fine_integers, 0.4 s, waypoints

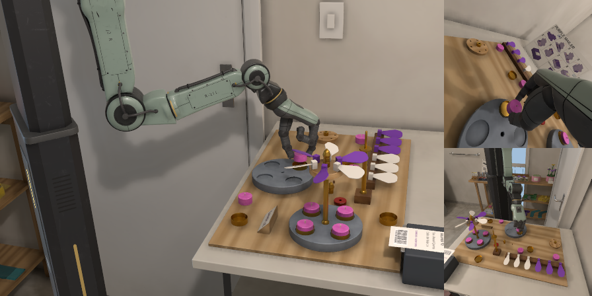R 517 -155 932, -5 -9 -99, 95 -32 -2, 18, tips 19 30 148, 20 80 150, 8 54 76, -14 51 67. Base. Camera -269 -1365 1622, 38 83 -42, 90 -44 -6
51741,-15549,93239,25129,18050,-1442,1799,1935,2976,14825,2016,8016,15002,834,5354,7598,-1356,5142,6716,0,0,0

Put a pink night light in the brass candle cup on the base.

52038,-14777,91875,25131,18034,-1437,276,1979,3937,14638,2136,7046,14792,834,5357,7588,-1352,5102,6737,2,0,4
